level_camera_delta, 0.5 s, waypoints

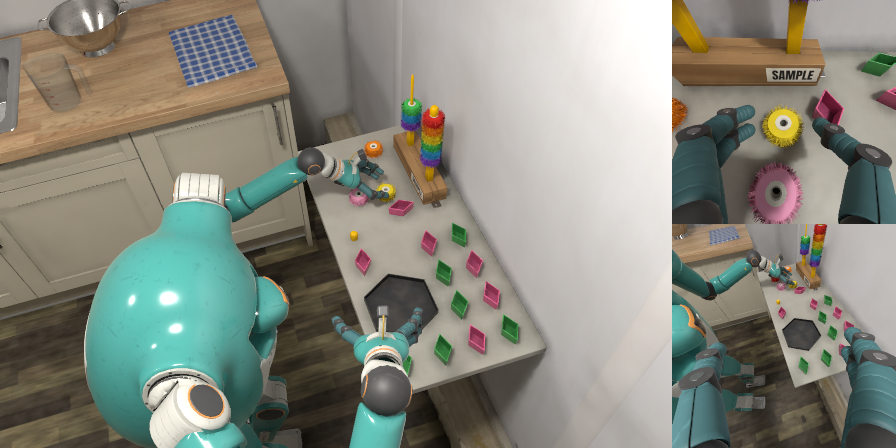R 9 989 552, -3 58 81, 100 2 2, 126, tips 0 -75 146, 12 74 147, -12 74 147. L 37 1294 1157, 77 62 17, 22 0 -98, 64, tips 0 41 145, 12 -39 146, -12 -40 146. Base. Camera 1349, -5 78 62, 100 7 0

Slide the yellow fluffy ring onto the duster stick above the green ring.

R500500500 L512533503501501499489t500494500i500506500m500506500 B500500500
